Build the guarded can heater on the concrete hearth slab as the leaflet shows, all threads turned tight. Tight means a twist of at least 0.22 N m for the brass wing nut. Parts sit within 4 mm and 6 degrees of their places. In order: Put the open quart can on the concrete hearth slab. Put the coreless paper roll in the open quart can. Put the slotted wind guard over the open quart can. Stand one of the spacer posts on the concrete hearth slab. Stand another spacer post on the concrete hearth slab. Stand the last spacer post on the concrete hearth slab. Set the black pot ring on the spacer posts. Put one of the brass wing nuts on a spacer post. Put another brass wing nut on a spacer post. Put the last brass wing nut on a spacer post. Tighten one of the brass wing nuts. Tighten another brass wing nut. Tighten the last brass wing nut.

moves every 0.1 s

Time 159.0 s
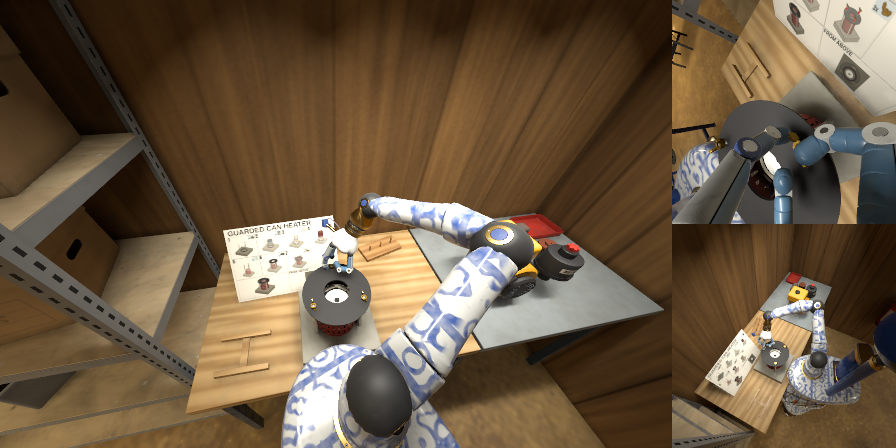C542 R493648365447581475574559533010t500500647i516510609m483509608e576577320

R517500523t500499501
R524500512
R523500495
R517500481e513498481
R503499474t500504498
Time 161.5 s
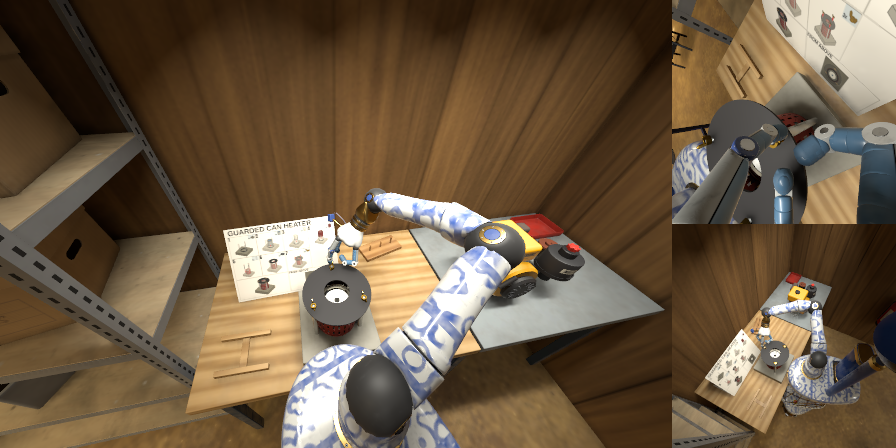C542 R498649371446581476574559533012t500496649i516510609m483509608e577580321

R517500482t500504498
R504499474t500505498
R490499472
R479500482
R475500496
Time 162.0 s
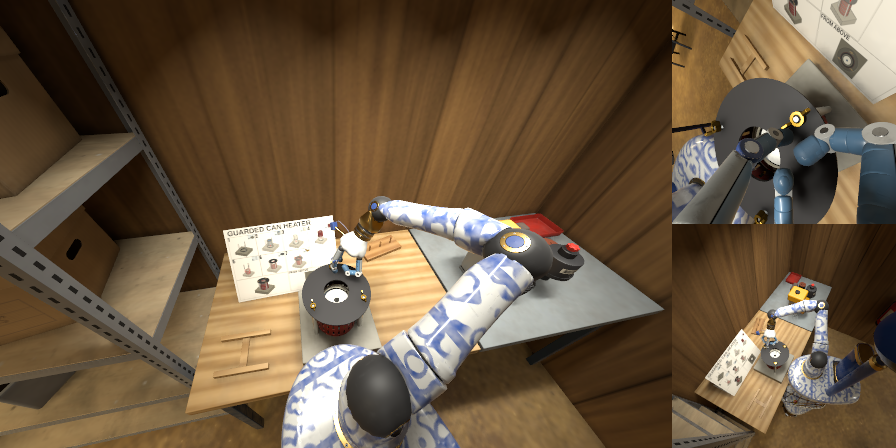C542 R498649360447581476574558533012t500504645i516510609m483509608e579576314

R480501512t500497502e490505518
R489501524t500496502e490510521
R503501528t500496501e494511516
R516500524
R524500511
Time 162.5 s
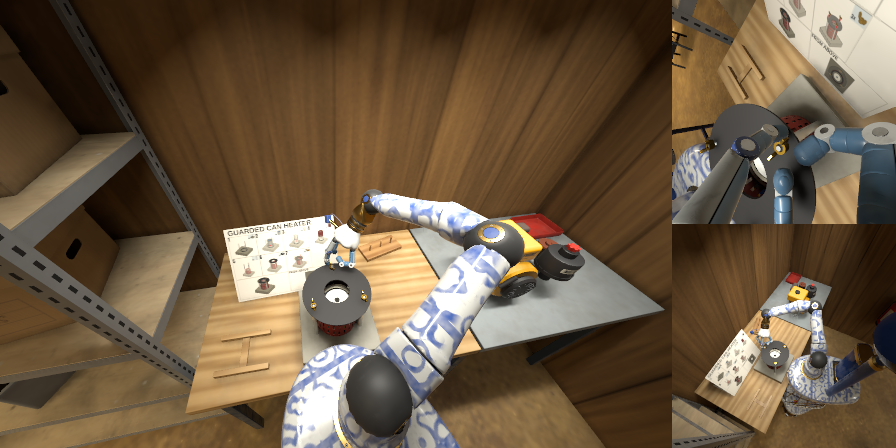C542 R496649370447581475574559533012t500496648i516510609m483509608e576579322

R524500496t500503498
R513500483t500504498
R501499477t500504498
R497499483t500503499
R498500493t500501500
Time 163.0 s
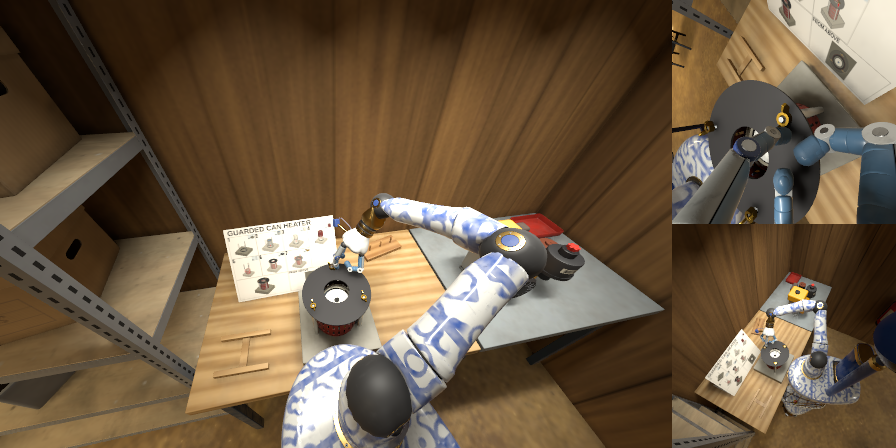C542 R501649364447581476574558533011t500502645i516510609m483509608e579577315

hold
Rt500499501
R499500499t500498502
R496500493
R492500488t500497502
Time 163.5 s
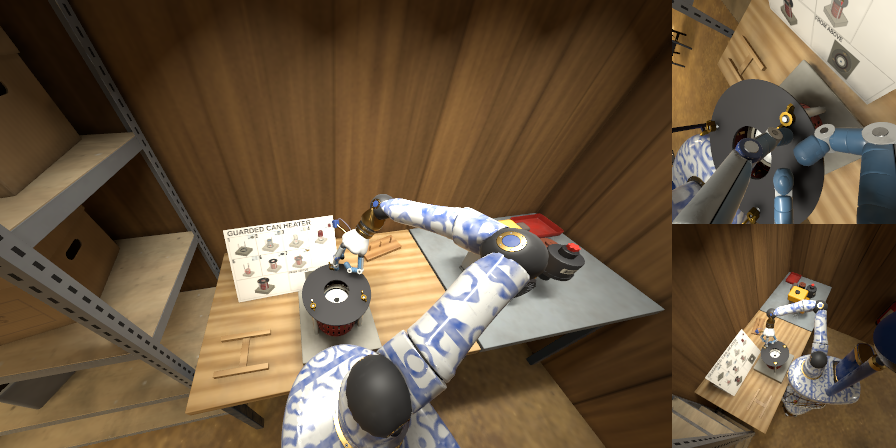C542 R500649363447581476574559533011t500503646i516510609m483509608e579577314

R486500491t500496502
R482500498
R484500507t500495502
R488500511t500494503e495506513
R492500512t500492504
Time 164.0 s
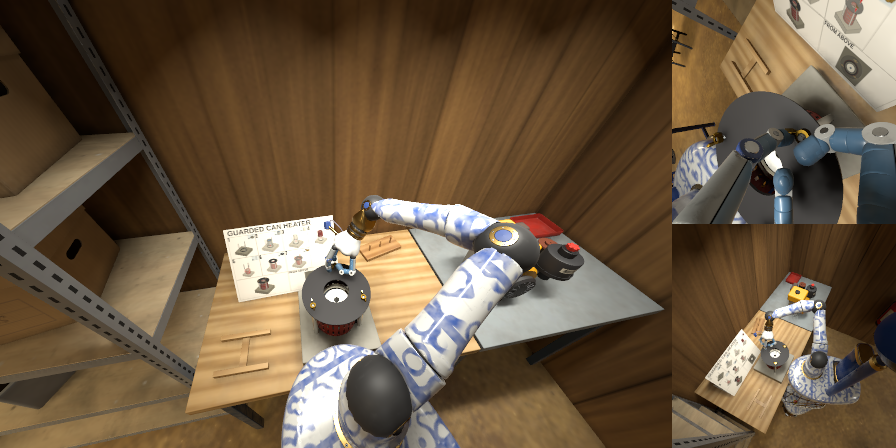C542 R494649362447581475574558533012t500504645i516510609m483509608e577576318

R494500513t500492504
Rt500491504
hold
R495500509
Rt500492504
R495499508
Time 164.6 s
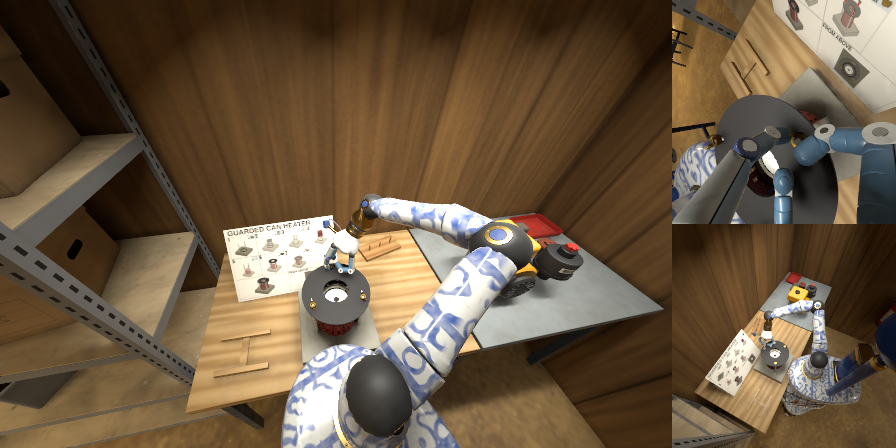C542 R493649364447581475574558533010t500501646i516510609m483509608e576577320

R498498503
R502496497
R503487495
R506480494
R514482487t500504498
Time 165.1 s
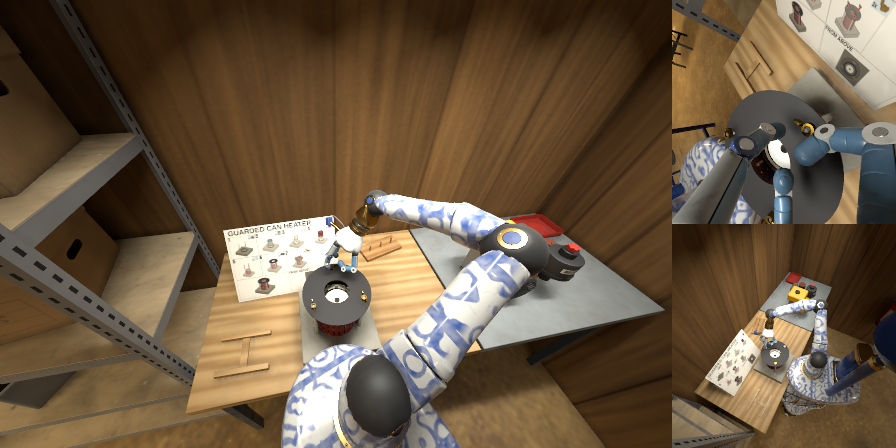C542 R496643360447581476574558533014t500493650i516510609m483509608e578574314

R523487480t500506497
R530494473e518498465
R535499468e520502460
R536502467e518503457
R536503467t500501500e515503457
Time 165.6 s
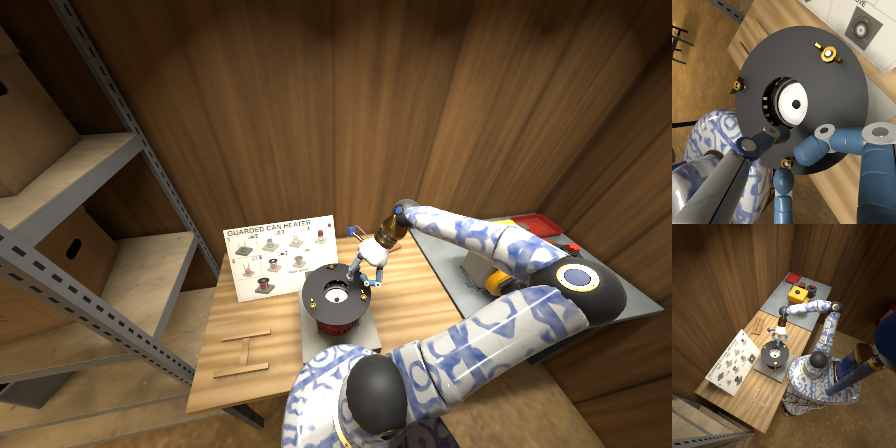C542 R514641344447581477574558533010t500499647i516510609m483509608e587572294

R534503469499499500500
R531502472
R522504480
R513505489
R505503495
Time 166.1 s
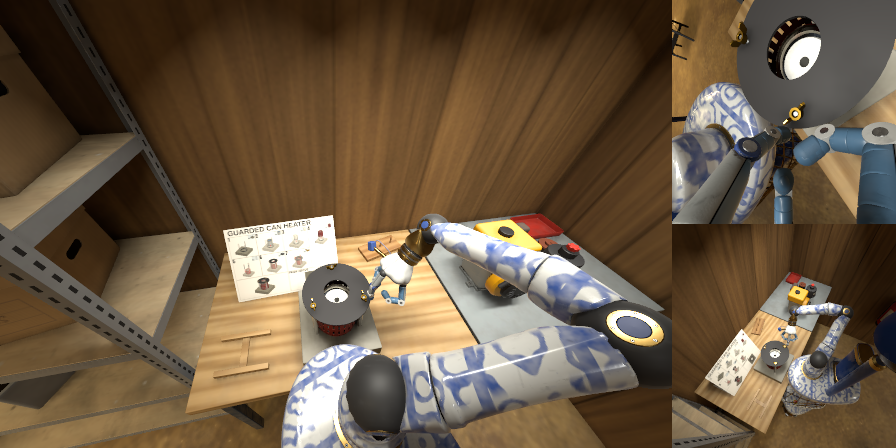C542 R526643333447581476574559533010t500500647i516510609m483509608e590573276

hold
R500500500
hold
hold
hold
R502504506
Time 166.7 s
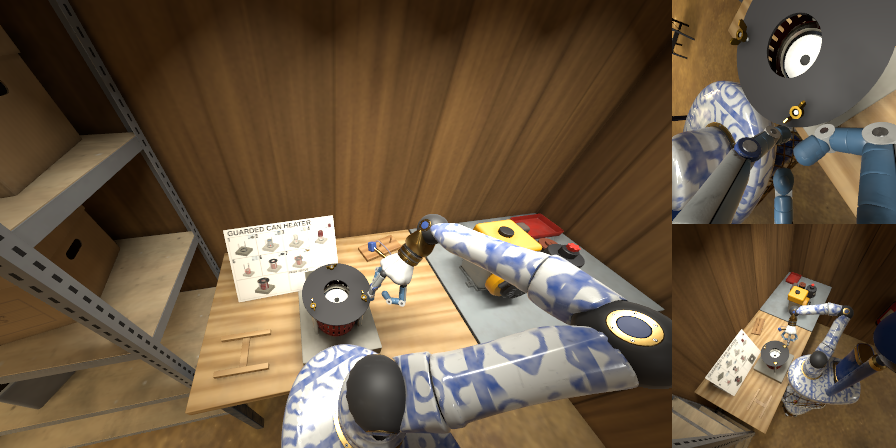C542 R526644333447581475574559533010t500500647i516510609m483509608e590573276

R503509511
R500511506e504508507
R497509496
R488505487
R479501485
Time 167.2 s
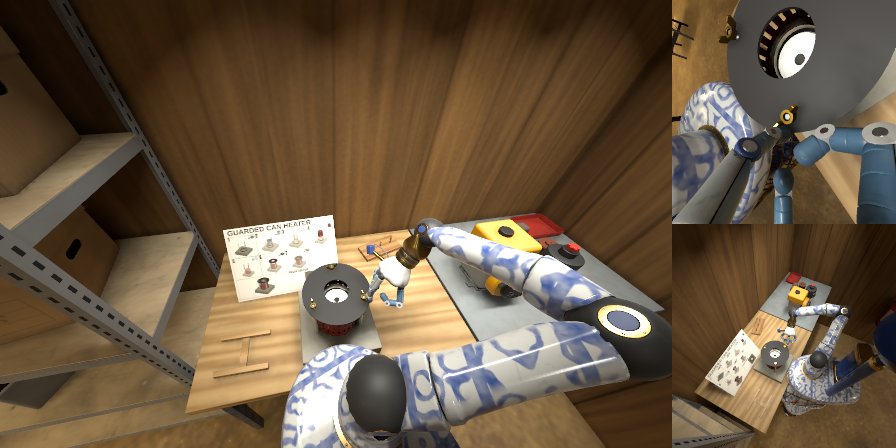C542 R524648333447581475574559533010t500501646i516510609m483509608e591575279

R476500497
R480500512t500497501
R492500524e500505525
R505500528t500497501
R517501522
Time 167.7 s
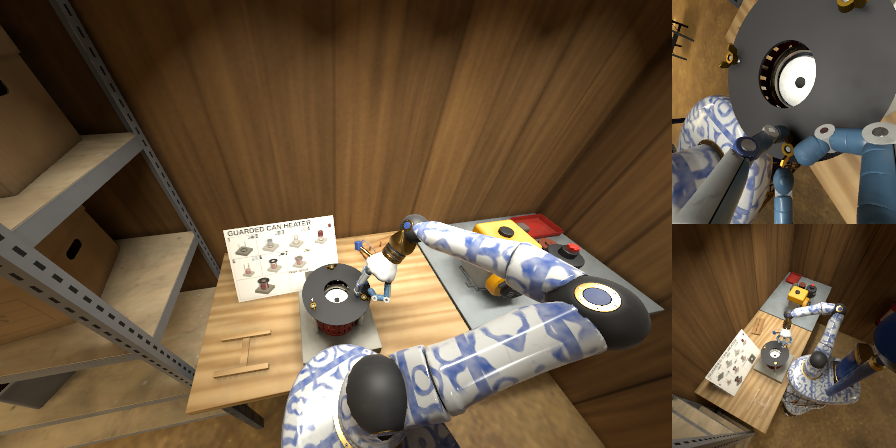C542 R518648340447581475574559533011t500497648i516510609m483509608e590575288

R524501511
R523500494t500503499
R516500480t500504498
R502499472t500504498e502498474
R488499473t500503498
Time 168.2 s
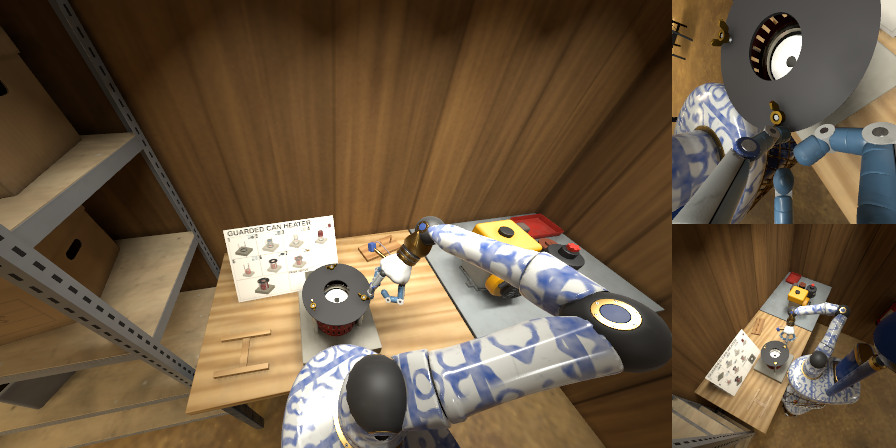C542 R526648336447581476574558533010t500501646i516510609m483509608e591575280

R479500483
R475501497t500498501
R480500514t500497502
R490500525t500497503
R505500528t500497503e501508521
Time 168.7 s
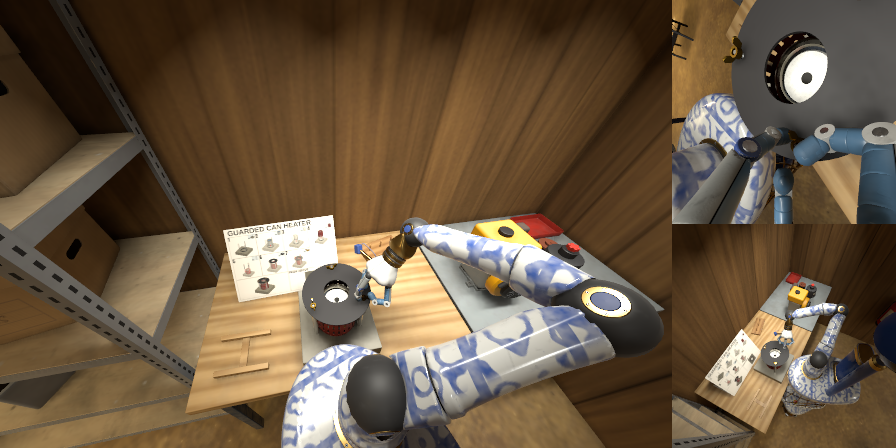C542 R517648337447581475574558533010t500500646i516510609m483509608e589573286

R517501523e504511511
R524500509
R524500495t500502499
R514500480
R502500472
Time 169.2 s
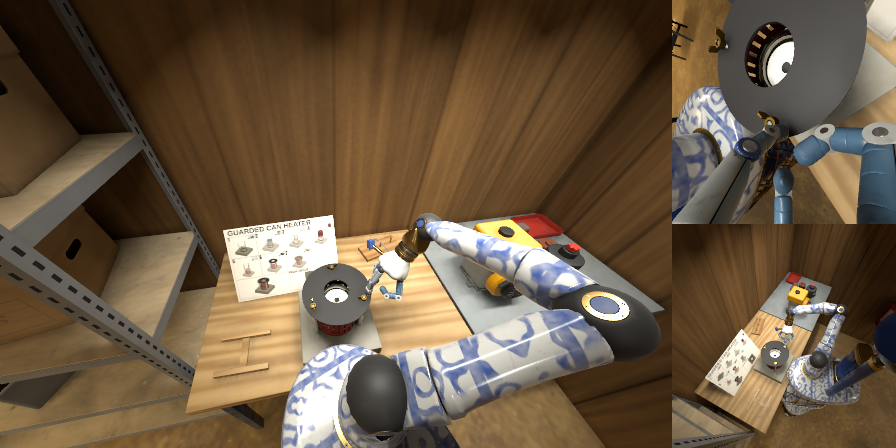C542 R526648339446581476574559533011t500498648i516510609m483509608e591576282

R489500474t500502498
R479499482e499496494
R475500498
R479500513
R491501525t500497501
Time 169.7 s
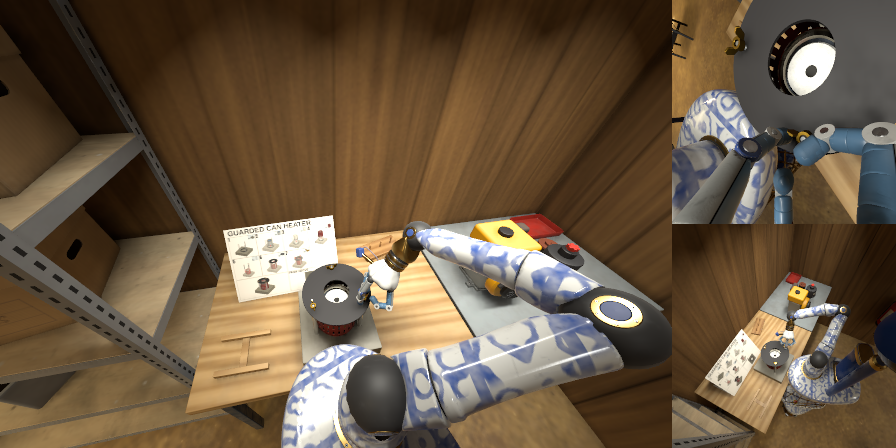C542 R517649334447581475574558533011t500502646i516510609m483509608e590573283

R504500529t500497501
R517500522
R525500510
R523500494e506505484
R515500481t500503499e505502475
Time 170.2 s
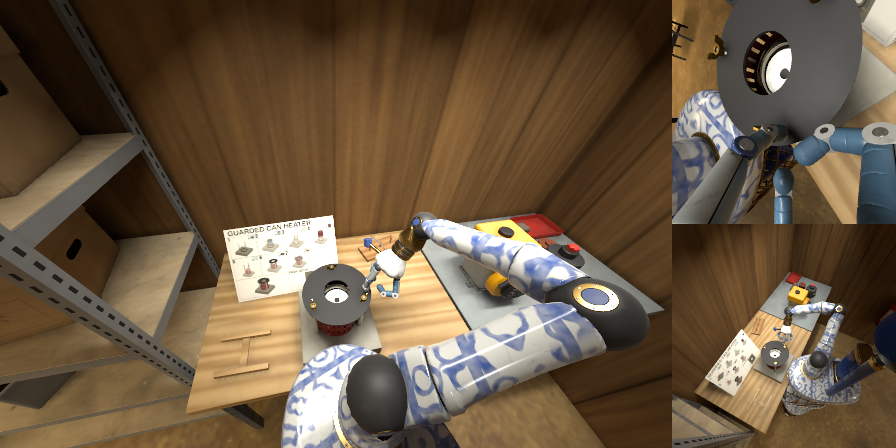C542 R525649341446581476574559533012t500497648i516510609m483509608e591576285

R502500473t500503499e502497475
R489500472t500503499
R479500483t500501500
R475500497
R480500514
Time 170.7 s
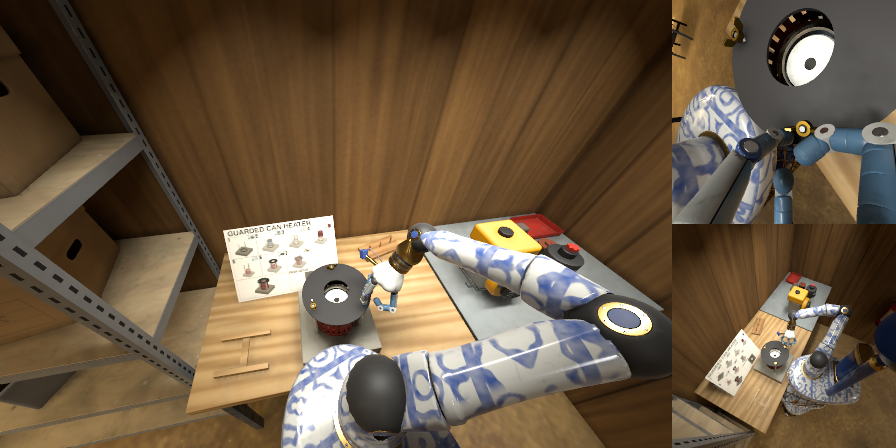C542 R519649332447581475574558533012t500503645i516510609m483509608e590573280

R490500525t500497502
R505500528t500497502e501509521
R517501524
R524501509
R523500494
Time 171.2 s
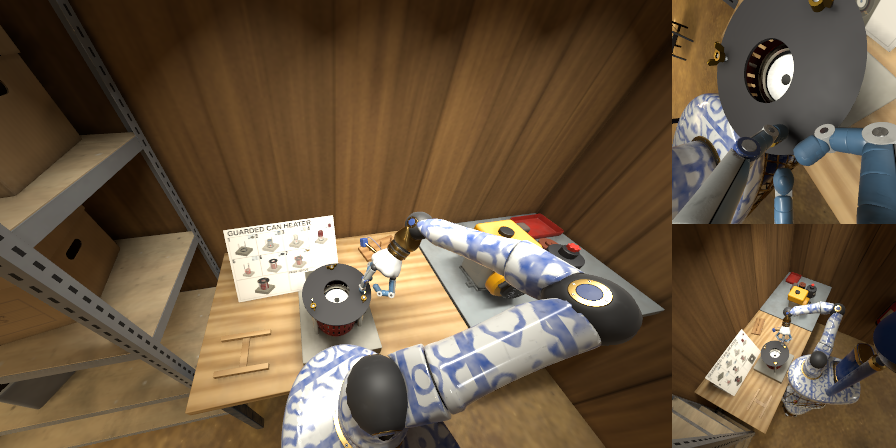C542 R523649342447581475574559533012t500497649i516510609m483509608e591576288

R511499482t500503498
R500500477t500503498
R497500484t500502498
R498500494
R499500499
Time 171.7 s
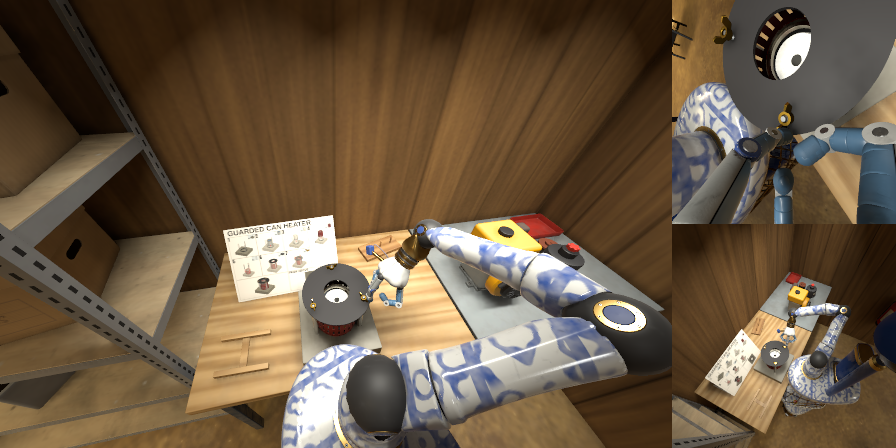C542 R525649335447581476574558533011t500503645i516510609m483509608e591574280

Rt500498501
R499500498t500497502
R495500493
R491500489t500496502
R486500492t500496502e500500499
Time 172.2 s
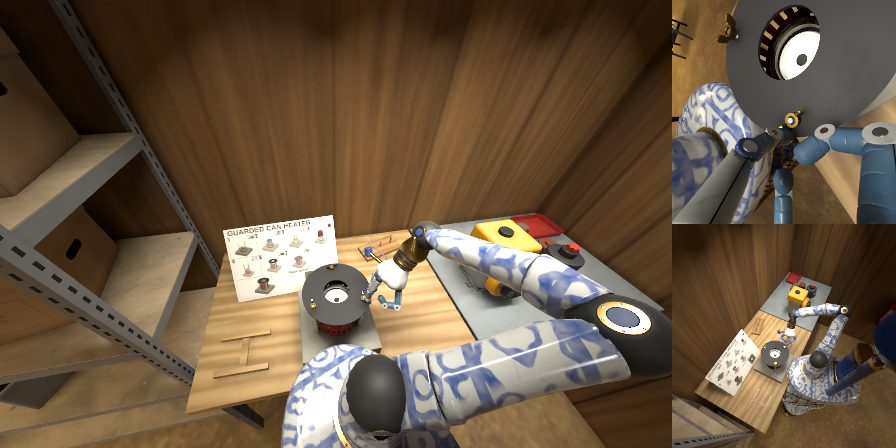C542 R523649333447581475574558534011t500502645i516510609m483509608e590573278

R483500500t500495503
R485500507
R489500511t500493504
R492500513t500492505
R494500514t500492504
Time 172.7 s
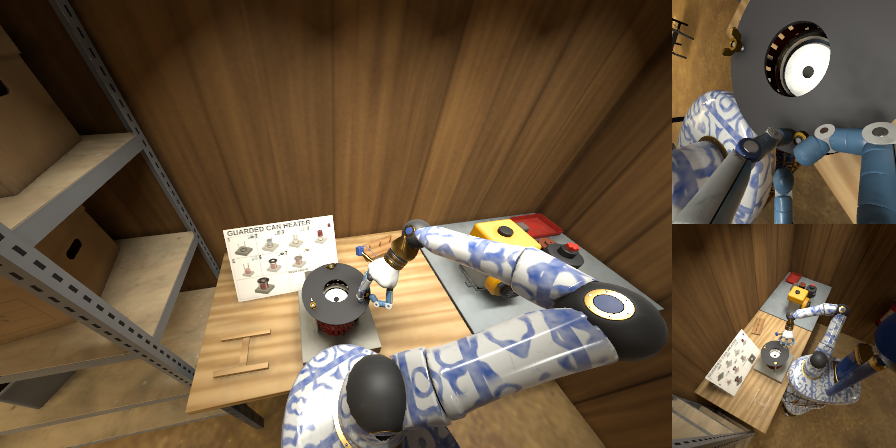C542 R518649335447581475574559533011t500503645i516510609m483509608e589573284

Rt500492504
hold
R495500510t500493504
hold
R495500509
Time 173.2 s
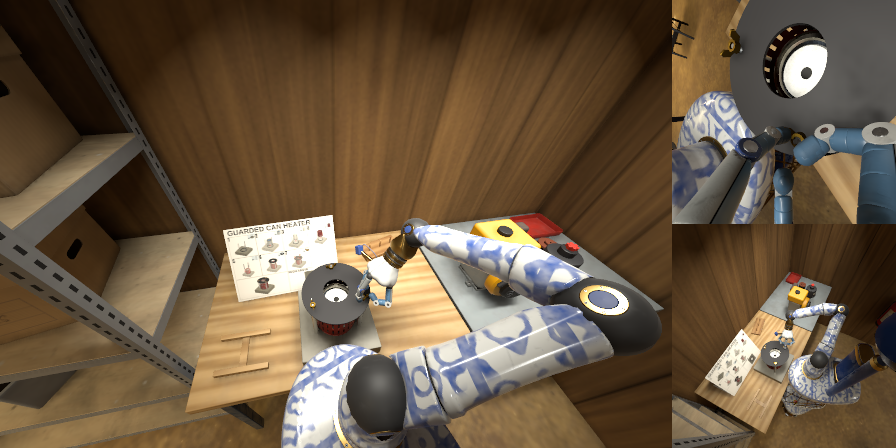C542 R518649336447581474574559533010t500501647i516510609m483509608e589573286

R498499503t500493503
R501496498
R502487496501500501500
R501480495e499495487
R488482494t500503498e496493496
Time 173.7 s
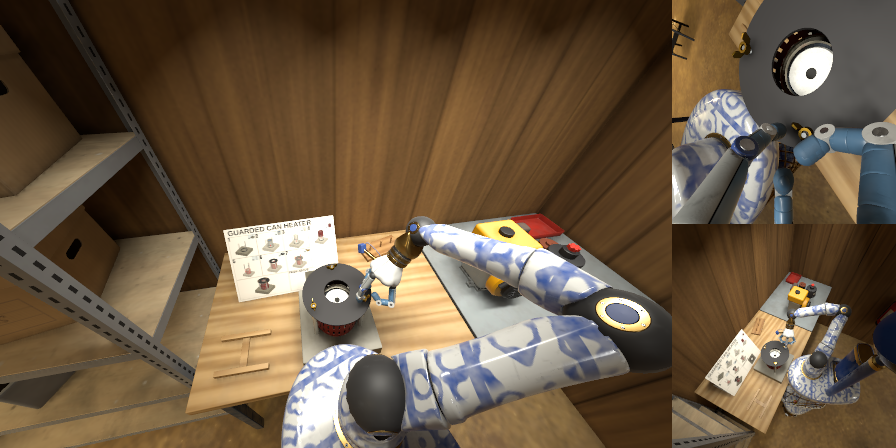C542 R519644333447581476574559534013t500494650i516510609m483509608e589571279

R471488494t500505497e493490506
R458495493t500505497e491489515
R453500492e489490521
R454502492e487490524
R459503493t500501500e487491523
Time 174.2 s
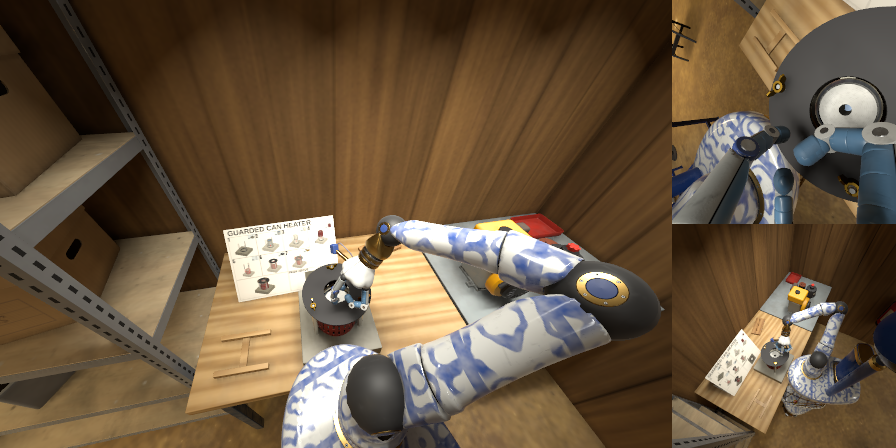C542 R498642329448581475574558534010t500499647i516510609m483509608e583565288

R471504495e490494517
R483504497e494498511
R492502499
hold
hold
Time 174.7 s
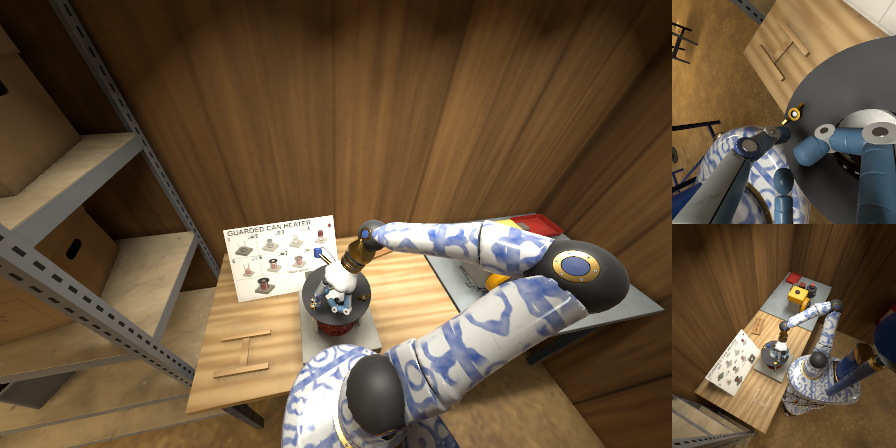C542 R489643327447581475574559534010t500500647i516510609m483509608e580563294

hold
R501506505
R502511508
R501511503
R498509495
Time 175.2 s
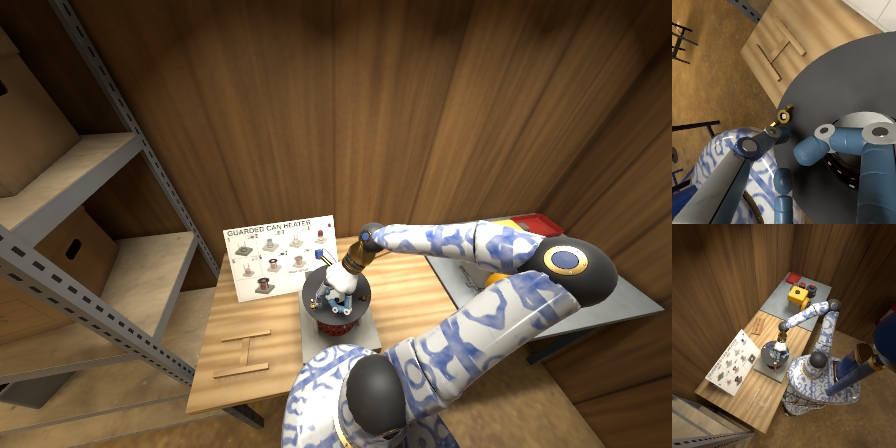C542 R489647329446581475573559534010t500500647i516510609m483509608e580564296

R488505487
R479502485
R476500496e488495517
R480500512e488500524
R492501525t500497502e493505521
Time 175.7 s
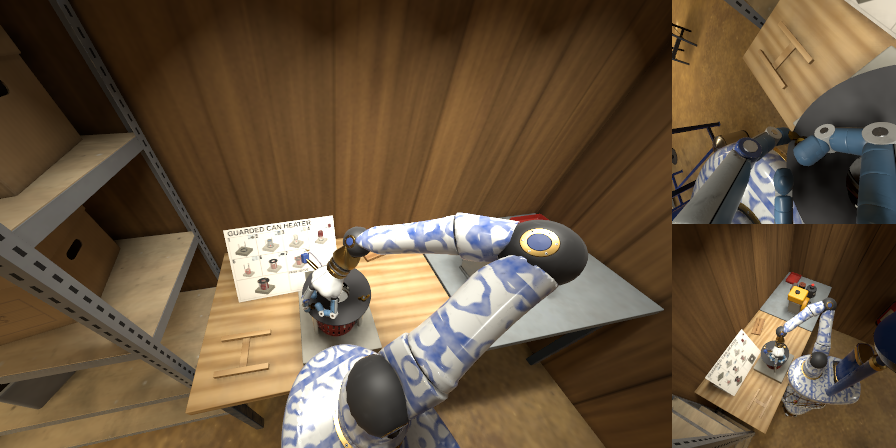C542 R480649328447581475574559534010t500501646i516510609m483509608e575562303

R505501528t500497502e500508513
R517500521e507508501
R524500511e512506489
R523500495t500503498e512502480
R516499480t500504498e510498475
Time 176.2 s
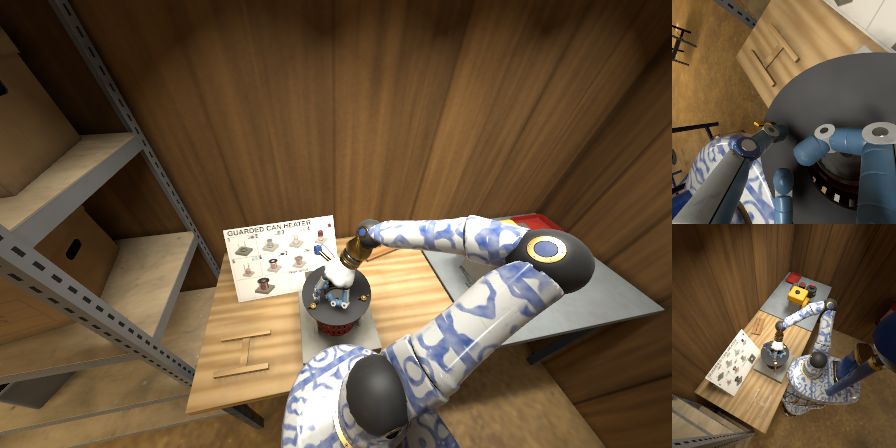C542 R489649333446581476573559534011t500498648i516510609m483509608e578565301

R502499472t500504498e504494480
R489500473t500503498e497492491
R479501484e490492506
R475500497t500498501e486495519
R480500513t500496502e488499524
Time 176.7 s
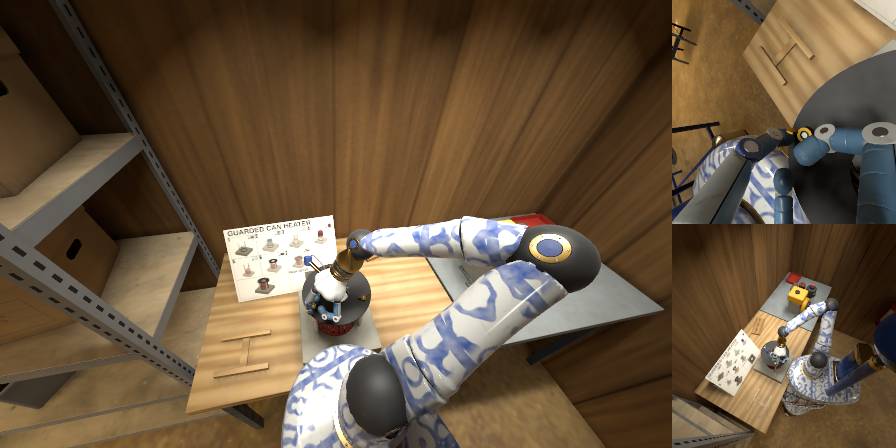C542 R481649326447581475574558534012t500503645i516510609m483509608e576562300

R490500525t500495502e492504523
R505501528t500496502e500508513
R518501523e507508501
R524500509e512506489
R523499495t500503499e513502480
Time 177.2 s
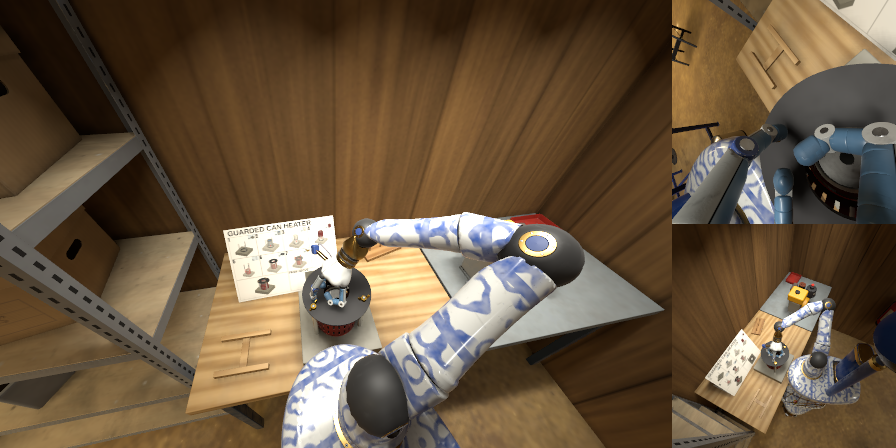C542 R487649335446581475573559534012t500496648i516510609m483509608e577565304

R514499480t500504498e509497476
R503500472t500504498e504494479
R489500474t500503499e497493492
R478500482e490492506
R475501498e486495518
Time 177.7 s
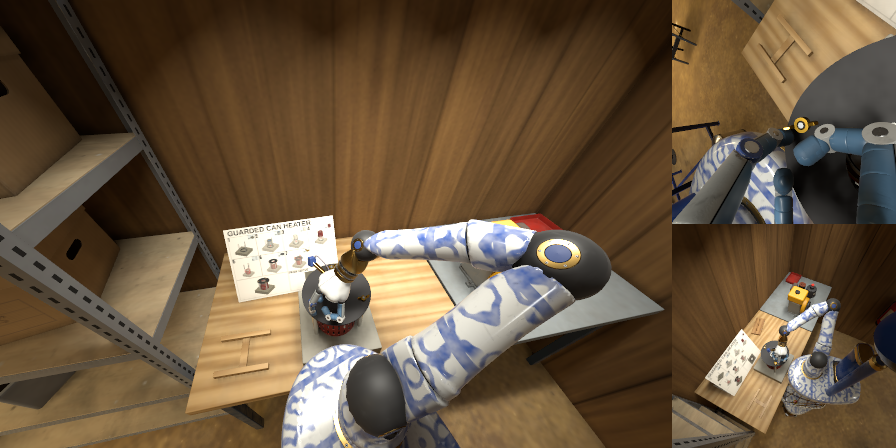C542 R483649325447581476574558534012t500504645i516510609m483509608e577562298

R479500513t500496502e487499524
R492500524e493504522
R505500528t500496502e500508514
R517500522
R524500511
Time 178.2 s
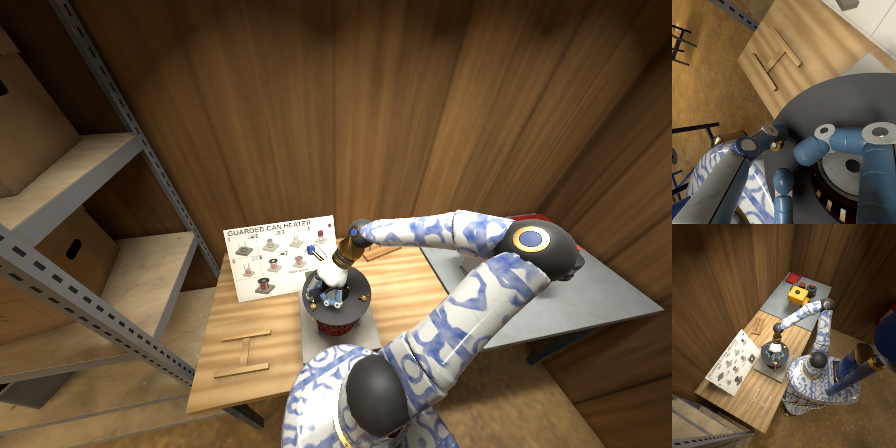C542 R485649335446581475573559534012t500496649i516510609m483509608e575564306

R522500494t500503498
R515500481t500504498
R502500473t500504498
R489500472e499494491
R479500483e492495506
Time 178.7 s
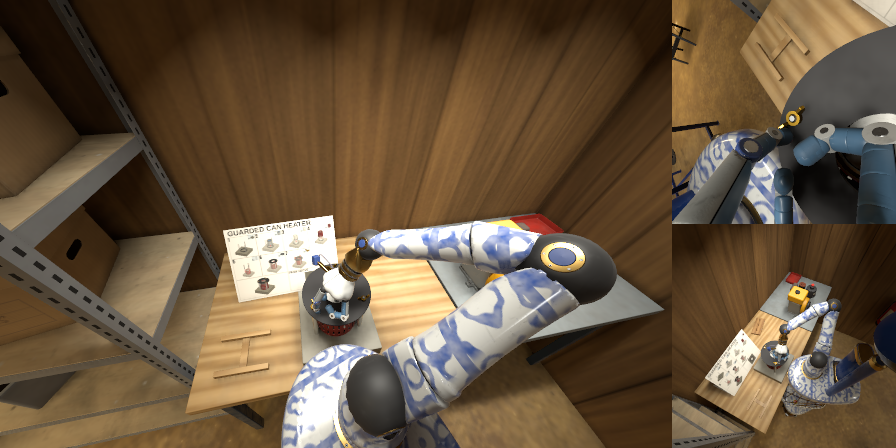C542 R486649325447581476574559534012t500503645i516510609m483509608e578563297

R475500498e487495519
R480501513e488500524
R491501525t500497502
R505500528t500497501
R517500523
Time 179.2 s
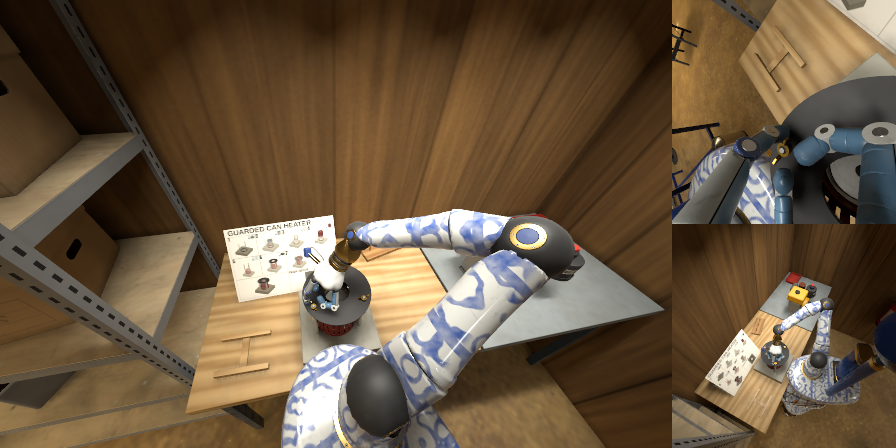C542 R482649334447581475573559534011t500497648i516510609m483509608e574563306

R524500509
R523500495t500503498
R512500483t500504498
R500500477t500504498e504496485
R496500483t500503499e502498492
